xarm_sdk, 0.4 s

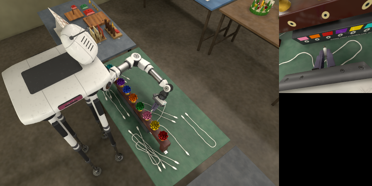R 509 -266 871, -66 -4 -75, -3 100 -3, 11. Base. Camera -20 -858 2248, 32 47 -82, 81 -58 -2
arm.set_servo_cartesian([509.1, -266.2, 870.7, -177.9, -41.7, -179.6])
arm.set_gripper_position(81)
base.move(0.0, 0.0, 0.0)

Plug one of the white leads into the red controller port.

arm.set_servo_cartesian([493.1, -253.6, 841.2, -180.1, -44.2, -181.7])
arm.set_gripper_position(2)
